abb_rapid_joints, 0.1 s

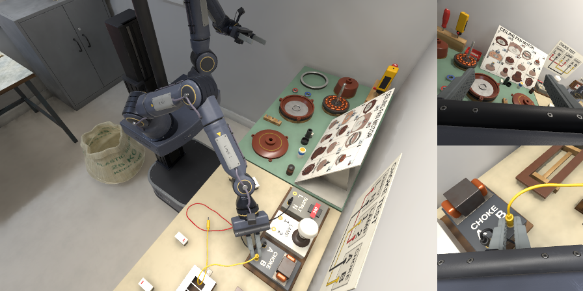R joints -21 64 -48 76 -45 15 86, 697 -350 63, 57 -50 -66, -66 -75 -1, 11. L joints 55 -16 -42 139 70 89 60, 236 388 282, 99 -13 -7, -9 -90 43, 110. Torso joints 455. Base. Camera 751 -560 876, -39 47 -79, 80 60 -4
T_ROB_R: MoveAbsJ [-21.3,64.1,-47.9,76.2,-45.0,14.9,86.2], vmax, fine, tool0;
T_ROB_R: g_MoveTo 11.0;
T_ROB_L: MoveAbsJ [54.5,-16.1,-42.3,138.8,69.6,89.0,59.5], vmax, fine, tool0;
T_ROB_L: g_MoveTo 110.0;
Set_torso [455.1];
Set_base [0.0,0.0,0.0];

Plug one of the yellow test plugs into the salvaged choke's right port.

T_ROB_R: MoveAbsJ [-20.7,65.0,-47.6,75.8,-44.8,14.7,86.3], vmax, fine, tool0;
T_ROB_R: g_MoveTo 0.0;
T_ROB_L: MoveAbsJ [54.5,-16.3,-42.1,138.8,69.6,88.8,59.8], vmax, fine, tool0;
Set_base [0.1,-0.1,0.0];
